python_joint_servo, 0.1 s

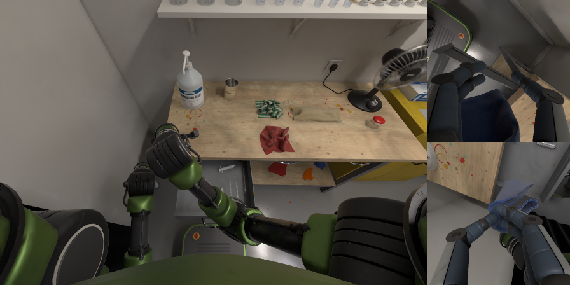R joints -61 20 132 -34 -99 -162, 385 140 1207, 29 10 -95, -89 -33 -31, 0, tips 0 -10 144, 12 3 147, -12 4 147. L joints 2 -30 140 -22 -68 -152, 350 280 983, 12 7 -99, 86 50 14, 40, tips 0 29 146, 12 -28 147, -12 -29 146. Torso joints 712. Base. Head 0 58. Camera 101 2 1704, 53 0 -85, 0 -100 0
right.servo_j([-1.058, 0.347, 2.300, -0.591, -1.732, -2.827])
right.gripper.move(0.000)
right.move_thumb(0.000, -0.010, 0.144)
right.move_index(0.012, 0.003, 0.147)
right.move_middle(-0.012, 0.004, 0.147)
left.servo_j([0.043, -0.518, 2.448, -0.380, -1.178, -2.652])
left.gripper.move(0.040)
left.move_thumb(0.000, 0.029, 0.146)
left.move_index(0.012, -0.028, 0.147)
left.move_middle(-0.012, -0.029, 0.146)
torso.move(0.712)
base.move(0.000, 0.000, 0.000)
head.move(0.001, 1.013)

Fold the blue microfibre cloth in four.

right.servo_j([-1.058, 0.366, 2.304, -0.593, -1.750, -2.840])
right.move_thumb(0.000, 0.020, 0.125)
right.move_index(0.012, -0.024, 0.131)
right.move_middle(-0.012, -0.021, 0.131)
left.servo_j([0.043, -0.510, 2.466, -0.376, -1.203, -2.661])
torso.move(0.705)
